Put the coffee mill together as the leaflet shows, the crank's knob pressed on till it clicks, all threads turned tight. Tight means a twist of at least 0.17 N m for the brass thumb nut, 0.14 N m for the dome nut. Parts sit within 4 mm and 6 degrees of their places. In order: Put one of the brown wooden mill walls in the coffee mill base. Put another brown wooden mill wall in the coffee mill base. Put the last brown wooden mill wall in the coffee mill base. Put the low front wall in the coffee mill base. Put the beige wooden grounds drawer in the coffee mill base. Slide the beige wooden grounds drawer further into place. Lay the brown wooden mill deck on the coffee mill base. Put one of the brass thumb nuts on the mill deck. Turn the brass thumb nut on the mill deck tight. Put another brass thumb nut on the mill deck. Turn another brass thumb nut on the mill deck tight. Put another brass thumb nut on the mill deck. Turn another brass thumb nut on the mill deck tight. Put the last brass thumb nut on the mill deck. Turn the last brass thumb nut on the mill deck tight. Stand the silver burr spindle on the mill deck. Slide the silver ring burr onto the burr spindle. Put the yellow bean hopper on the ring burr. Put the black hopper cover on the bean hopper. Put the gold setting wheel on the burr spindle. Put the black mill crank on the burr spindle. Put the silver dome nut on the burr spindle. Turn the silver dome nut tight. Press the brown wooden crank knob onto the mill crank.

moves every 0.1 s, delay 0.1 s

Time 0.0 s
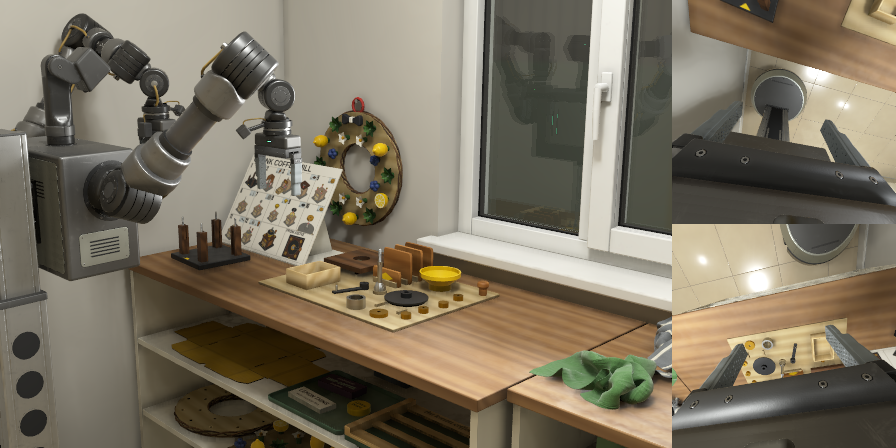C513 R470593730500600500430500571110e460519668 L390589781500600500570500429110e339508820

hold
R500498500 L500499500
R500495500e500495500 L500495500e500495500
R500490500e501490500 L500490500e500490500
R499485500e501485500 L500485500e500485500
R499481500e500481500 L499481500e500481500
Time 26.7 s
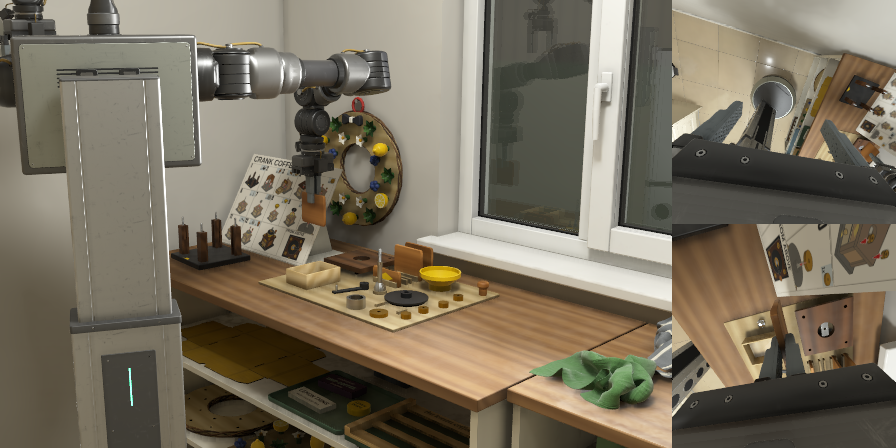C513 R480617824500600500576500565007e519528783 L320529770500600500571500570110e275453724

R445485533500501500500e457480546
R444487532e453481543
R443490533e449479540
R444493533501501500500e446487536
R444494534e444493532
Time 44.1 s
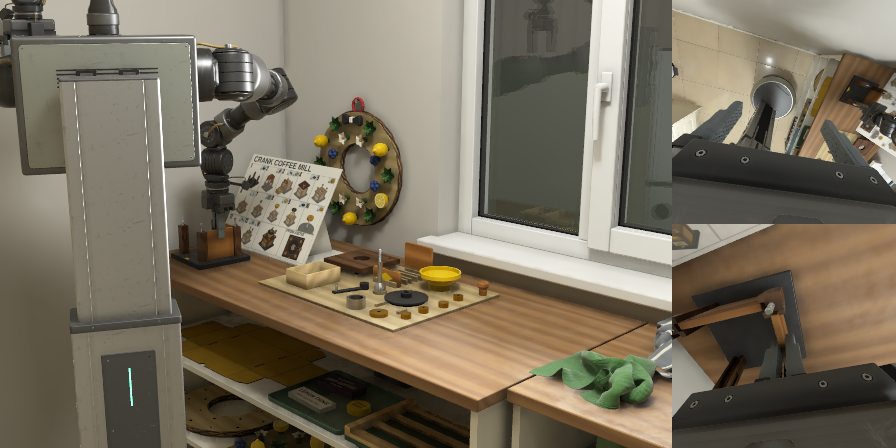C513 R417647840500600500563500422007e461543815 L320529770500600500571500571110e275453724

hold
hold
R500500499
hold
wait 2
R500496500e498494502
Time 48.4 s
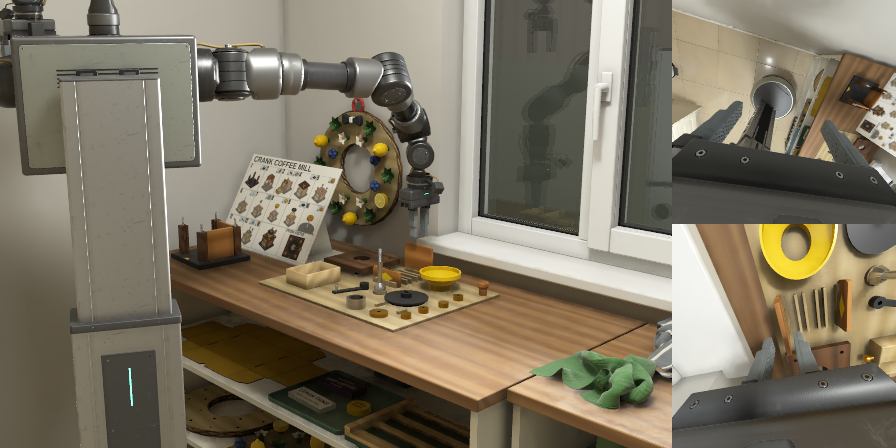C513 R556638804500600500427500432028e533532759 L320529770500600500571500570110e275453724

R500514500
R499520500
R500522500
R500519500
R500512500
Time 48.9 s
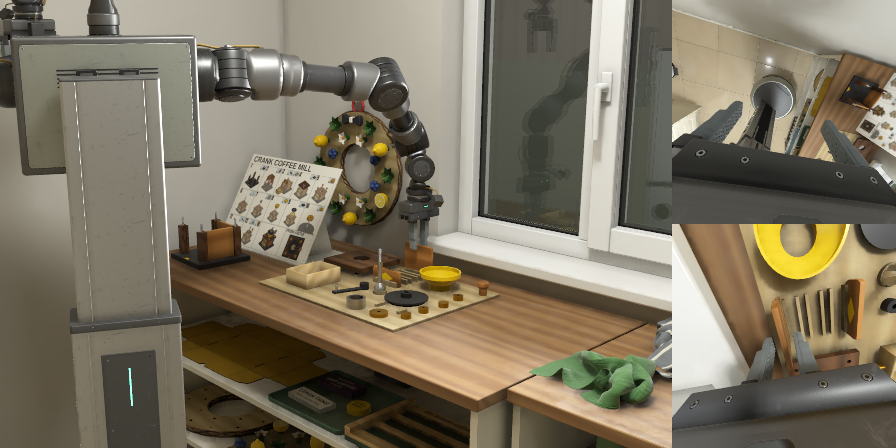C513 R556648804500600500427500432028e530536764 L320529770500600500571500570110e275453724

R500507499
hold
hold
R499500500
R499500501500500500472
hold
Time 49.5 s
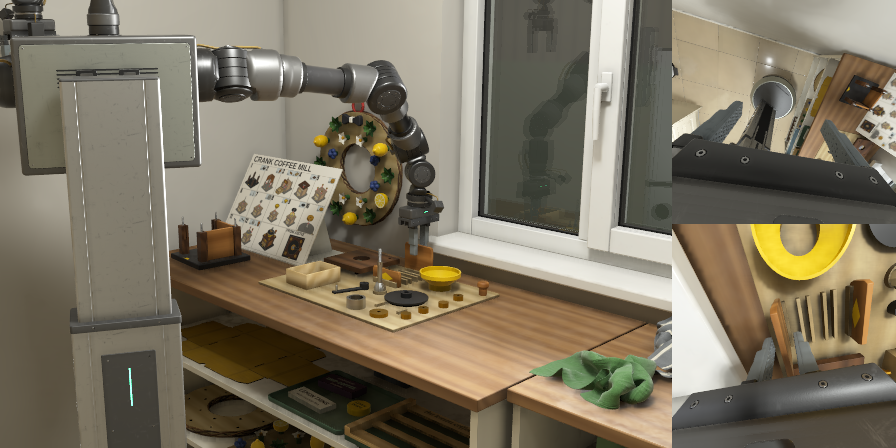C513 R556650803500600500427500432028e530537765 L320529770500600500571500571110e275453724

R500500500
hold
hold
hold
hold
hold
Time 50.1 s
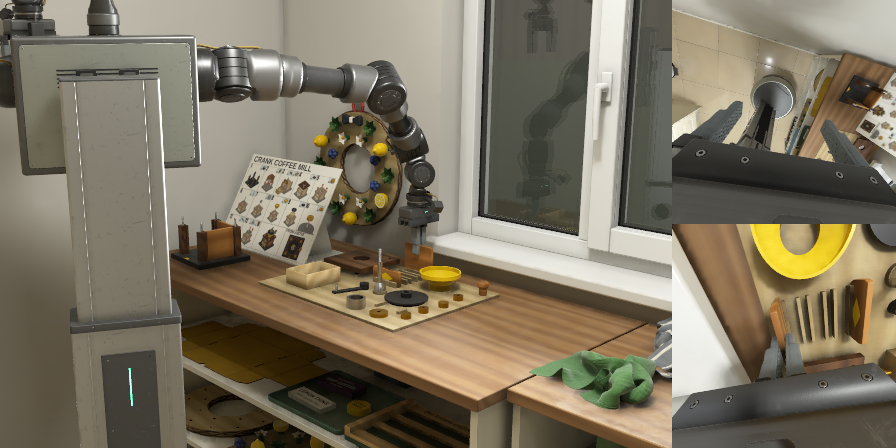C513 R556650804500600500427500432007e530537765 L320529770500600500571500570110e275453724

R500496500
R500491500
R500480500
R498470500
R491465503500498500500
R483466506500495500500
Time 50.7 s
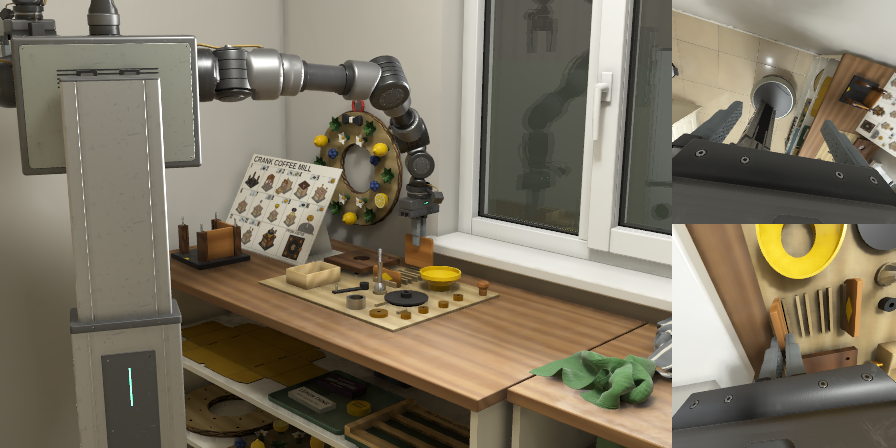C513 R556642804500600500427500432007e532533760 L320529771500600500571500570110e275453724

R472469511500492500500
R463473514500490500500
R456478518499488500500
R450482520499486501500
R446486522500485501500
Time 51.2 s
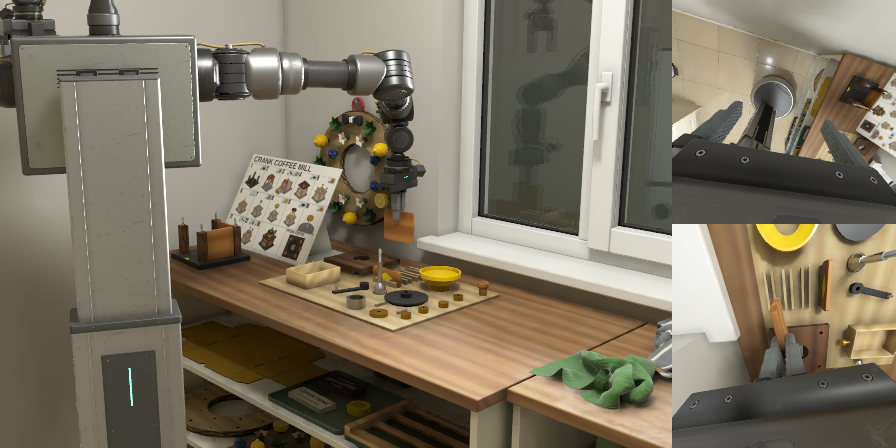C513 R540627809501600500438501422007e534529755 L320529770500600500571500571110e275453724

R446489521500485500500
R442488522500484500500
R440486523500483500500
R438483524500483501500e482495536 Le500501500
R439482524500484501500
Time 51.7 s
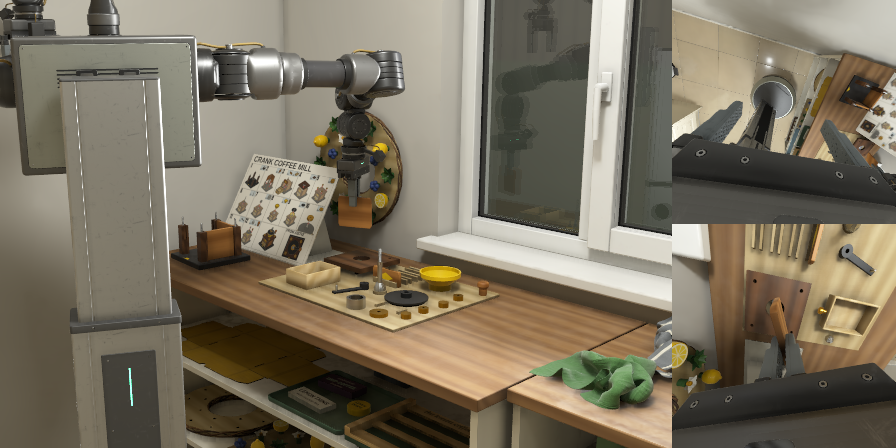C513 R507619822501600501466501406007e527529771 L320529770500600500571500571110e275453724

R440480524500484500500
R440480523499483500500e470484541
R440482524500483500500e465473542
R440484524500484500500e460473541
R437489524500483500500
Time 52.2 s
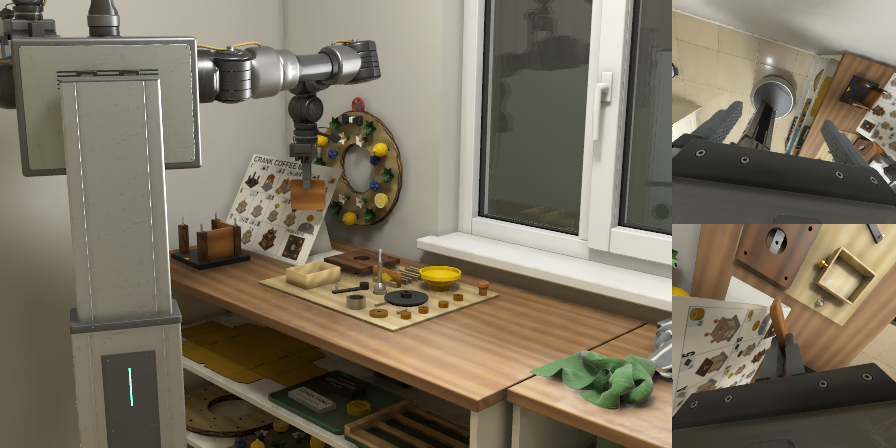C513 R475609834500600500496500400007e509519793 L320529770500600500571500570110e275454724

R436493524500482500500
R435497525500482501500
R435498526500482501500
R436499525500482500500e439497530
R435499525500482500500e435496526
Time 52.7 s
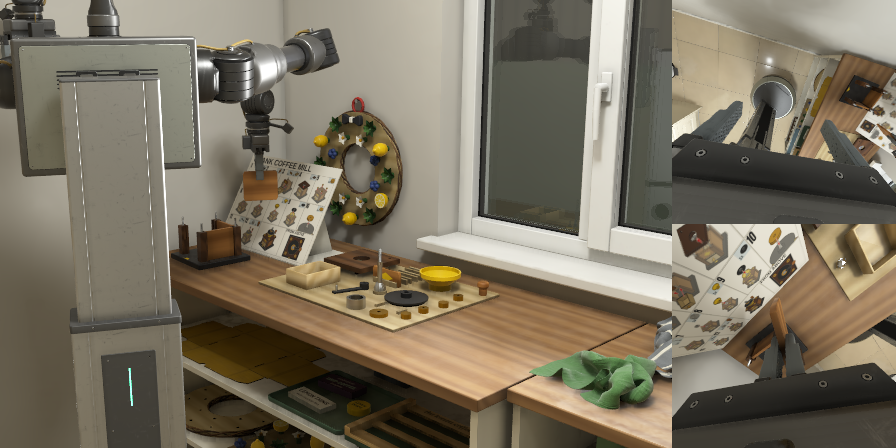C513 R440606846500600500529500404007e479516811 L320529770500600500571500570110e275454724

R437501524501483500500e437499520
R439503523501483500500e436502515
R448509520501486500500e442507510
R457515518500488500500
R469521513500491501500
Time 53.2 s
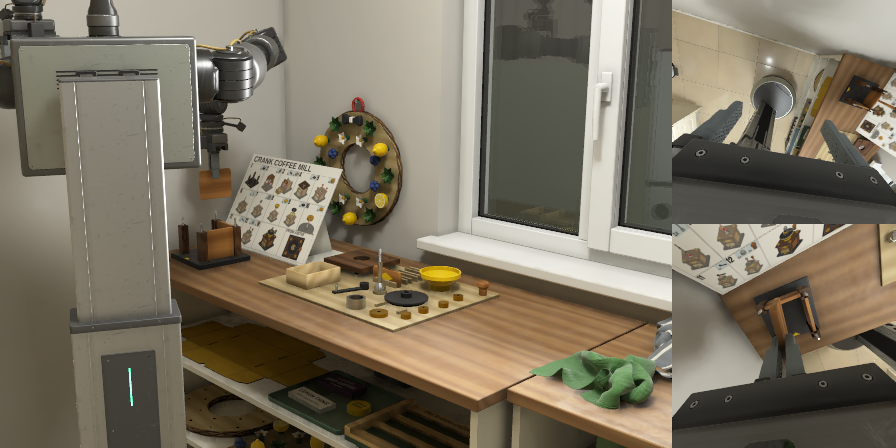C513 R408609857500600500556500417007e446519817 L320529770500600500571500570110e275454724

R478523509501494501500
R489524505501497500500
R496522502
R499517500
R500511500
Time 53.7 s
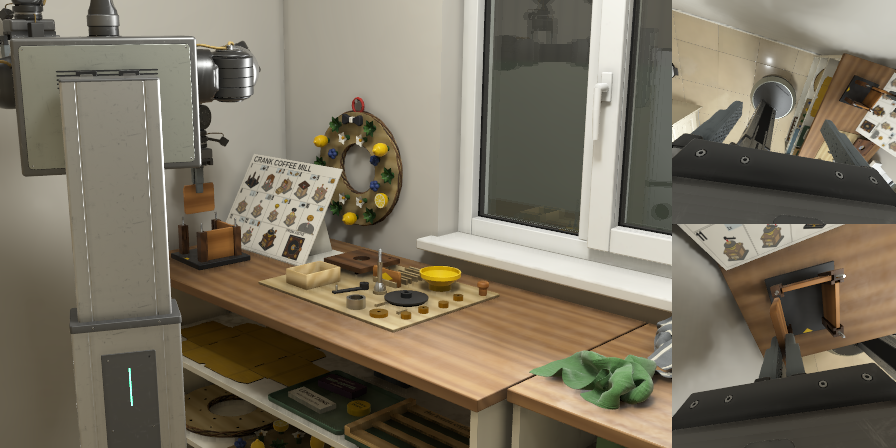C513 R400621861500600500562500422007e436527817 L320529770500600500571500570110e275454724

hold
hold
hold
hold
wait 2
R500502499500499500500
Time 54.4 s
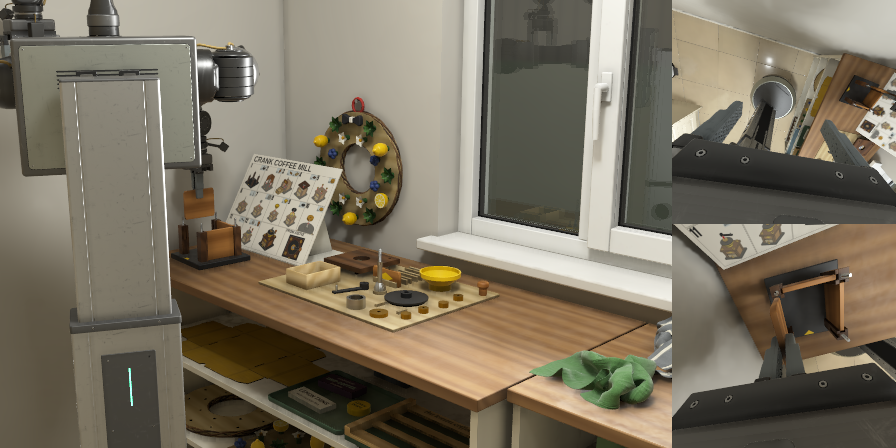C513 R400623861500600500562500422007e436528817 L320529770500600500571500570110e275454724

R500505499
R500509499
R500510500
R500509500
R500506500
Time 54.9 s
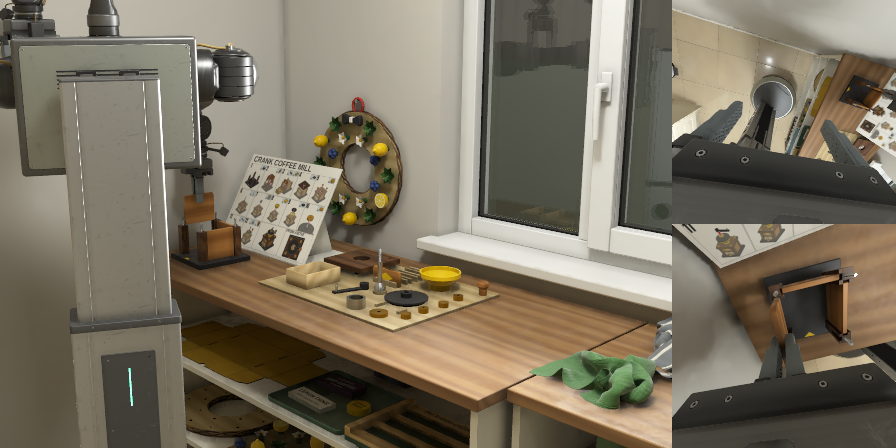C513 R400627861500600500563500422007e435531817 L320529770500600500571500571110e275454724

hold
hold
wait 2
R500504500
R500509500
R500518500
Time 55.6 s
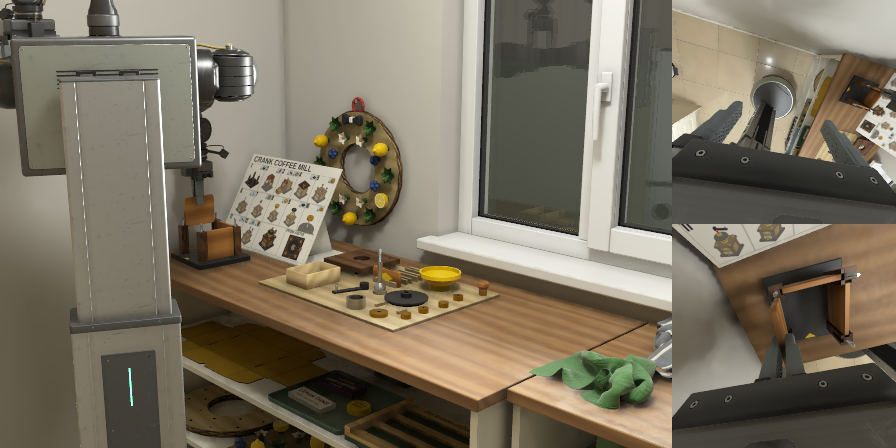C513 R400629861500600500563500422007e434533817 L320529770500600500571500570110e275454724

R500525500
R500530500
R500530500
R500526500
R500520500
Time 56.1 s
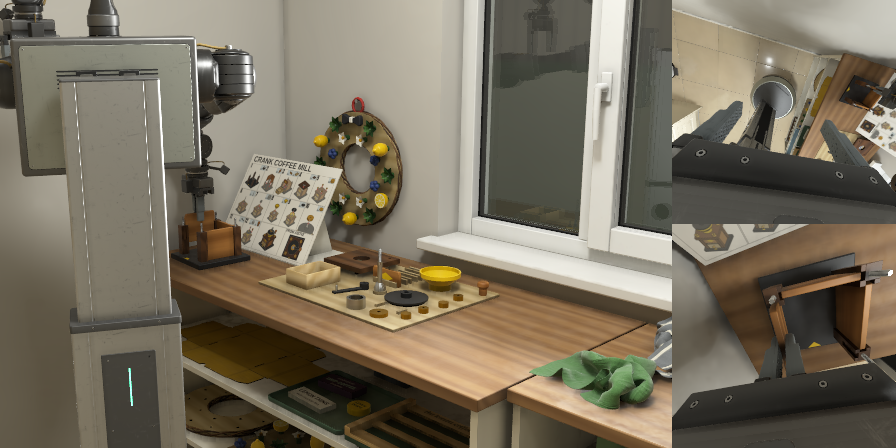C513 R400643861500600500563500422007e429544815 L320529770500600500571500570110e275454724

R500512500
R500506500
hold
hold
R500500500500500500513
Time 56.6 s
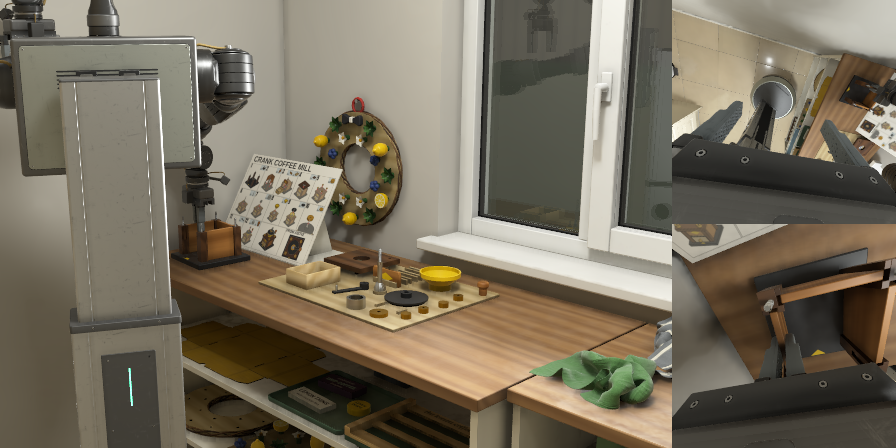C513 R400648861500600500563500422007e428547814 L320529770500600500571500570110e275454724

hold
hold
hold
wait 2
R500496500
R500491500
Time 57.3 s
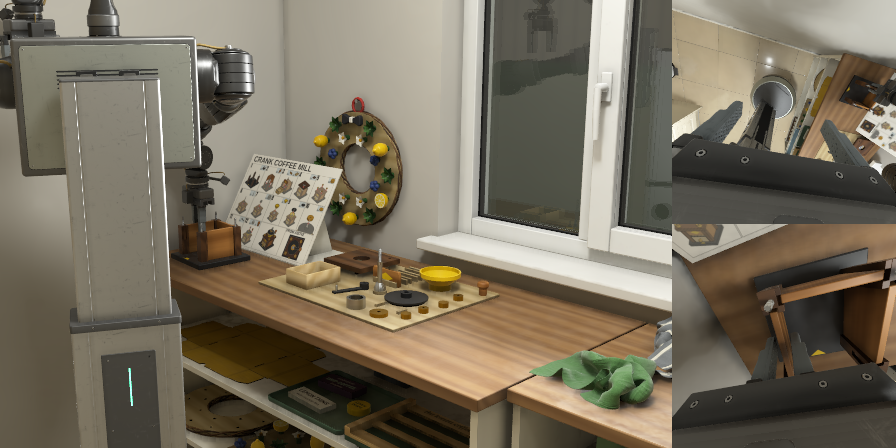C513 R400647861500600500563500422020e428547814 L320529770500600500571500570110e275454724

R501481500
R502473498500501500500
R508469494500503500500
R516470489500505500500
R527473484499508500500
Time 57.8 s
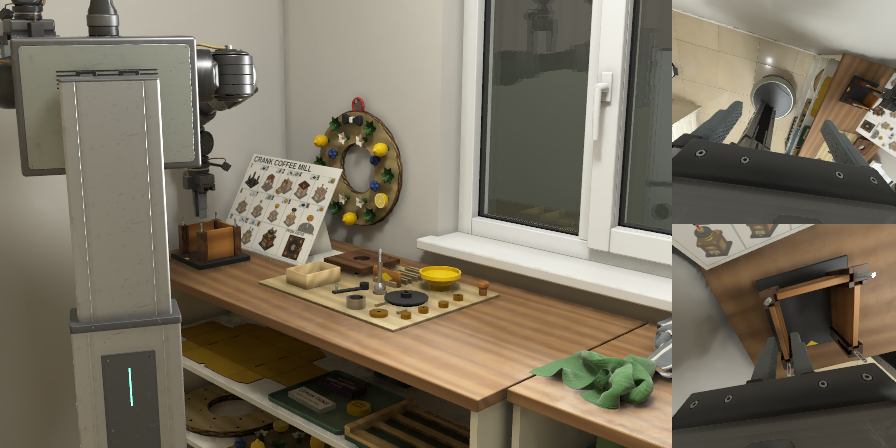C513 R403634859500600501560500420020e440536817 L320529770500600500571500570110e275454724

R535478479499511500503
R542484475499514500500
R546490471500515500505e559490492
R548495470500515500500
R549498469499516500500
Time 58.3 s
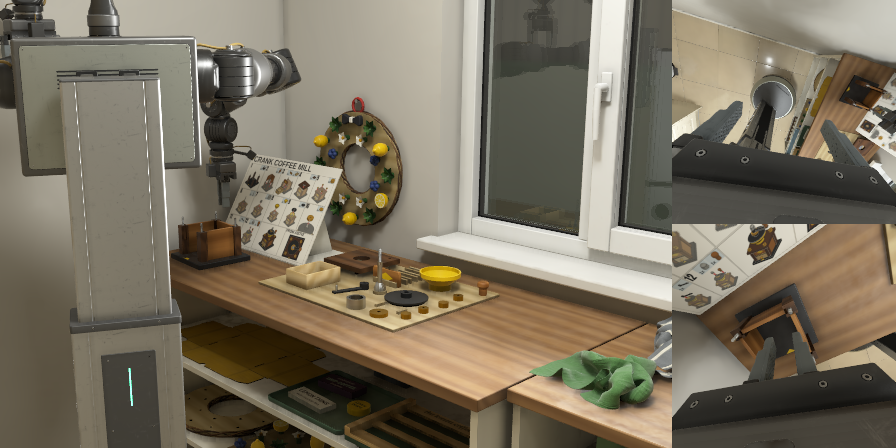C513 R426626846500600501538501408025e470529814 L320529770500600500571500570110e275454724

R552501468499517500500
R556504466499518500503
R559507464500519500500
R558508464500519500500e555502463
R557508465500519500500e550500461
